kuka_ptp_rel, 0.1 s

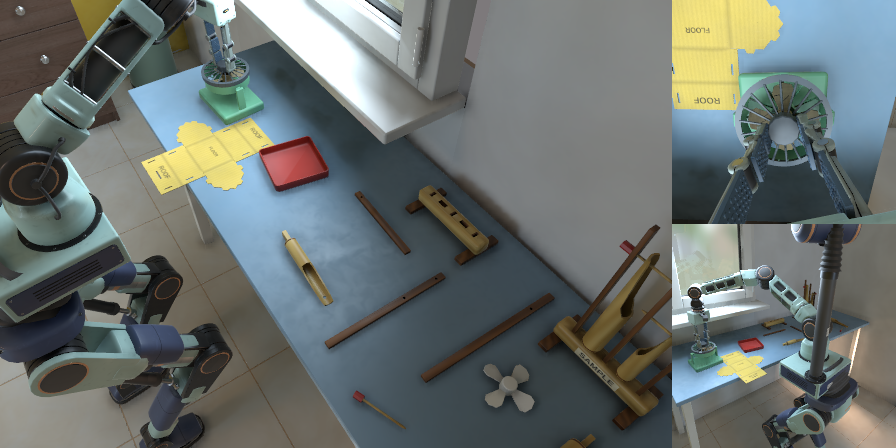R joints -1 58 57 72 -48 74 -135, 555 309 861, 1 0 -100, -21 98 0, 35. Torso joints 264. Base. Camera 57 -796 1632, 39 49 -78, 78 -62 0

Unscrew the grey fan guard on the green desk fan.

PTP_REL {A1 0.04, A2 0.21, A3 0.32, A4 -0.01, A5 -0.35, A6 0.16, A7 -1.35}
GRIP(51.6)
